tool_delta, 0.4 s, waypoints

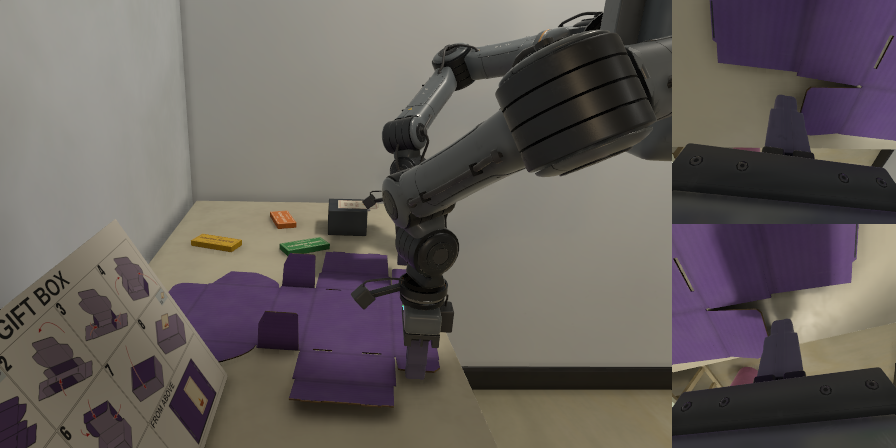R 171 467 1108, 0 100 -5, 9 5 100, 0. L 135 467 677, 1 100 5, 8 -5 100, 0. Base. Camera 510, 1 33 94, 100 -3 0

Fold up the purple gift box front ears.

R500503527524500500500 L500496527476501500501 B500500500
